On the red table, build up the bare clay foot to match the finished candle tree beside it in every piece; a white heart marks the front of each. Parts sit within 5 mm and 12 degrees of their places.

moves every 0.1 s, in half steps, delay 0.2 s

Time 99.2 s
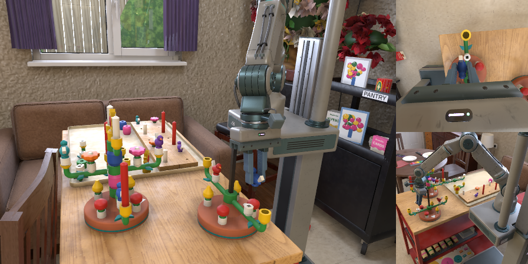C519 R534586414507598484408500460022e553475492

hold
R498498502500500500500
hold
R498500500
R496504496
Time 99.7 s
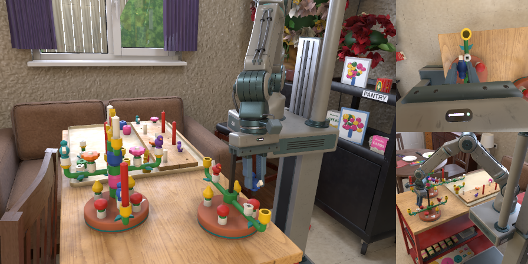C519 R534588414507598484408500460022e552476491

R495506494
R495504494
R495504494
R495506494
R495506494
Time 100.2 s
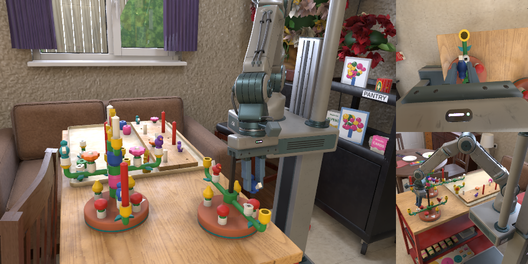C519 R533589413507598484408500460022e552477490

R495506494
R495506494
R495508494
R496508496
R498510498
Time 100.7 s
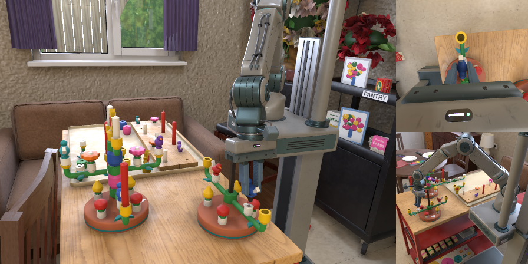C519 R532591411507598484408500460022e551479488

R498510500
R500512500
R500510500
R500510502
R500510502
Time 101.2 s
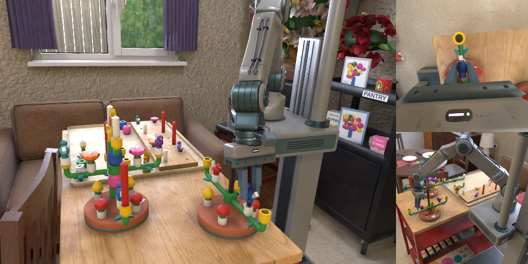C519 R532594410507598484408500460022e550481486

R500512500
R500510500
R500508500
hold
R500500500500498500516
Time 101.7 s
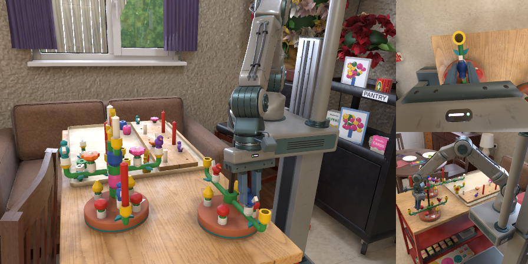C519 R532597410507598484408500460022e550483485

hold
hold
hold
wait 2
R500484502
R500462502
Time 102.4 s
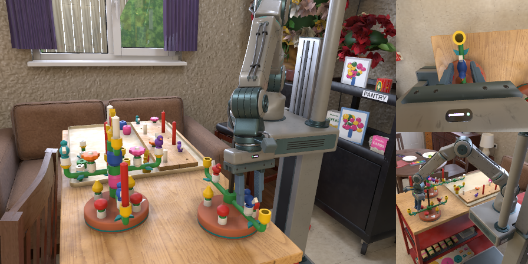C519 R532597410507598484409500459038e550483485

R500430502
R500402502
R498384504
R495378510500498500500
R483388529498488500500
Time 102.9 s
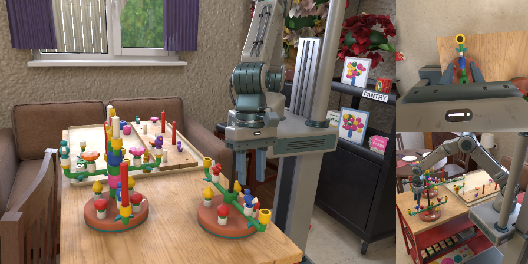C519 R531580410507598484409500459038e552476490

R469406554496478498500
R453430578494470495500
R444450594494464495500
R439470601496462496500
R437482605496462496500
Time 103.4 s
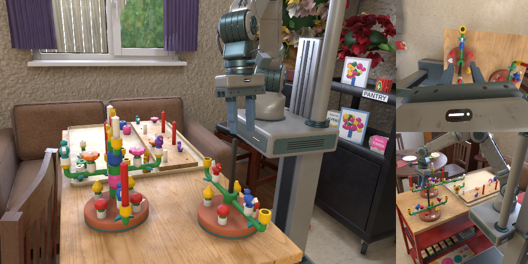C519 R524555423512598482417500444038e551463507

R435494607497464494500
R434500609497464494500
R435506607497464494500
R437510607496464496500
R437516607497466494500
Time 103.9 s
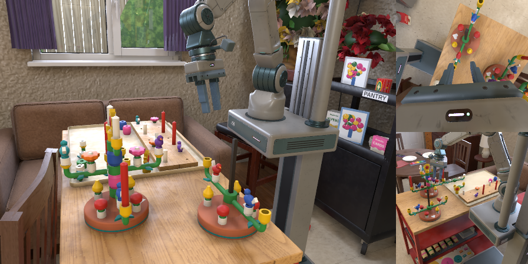C519 R507552451522596483441500420038e544457523

R435518607499466494500
R435520607499466494500
R435522605499466494522
R437524607501466494500
R435528607501466494500
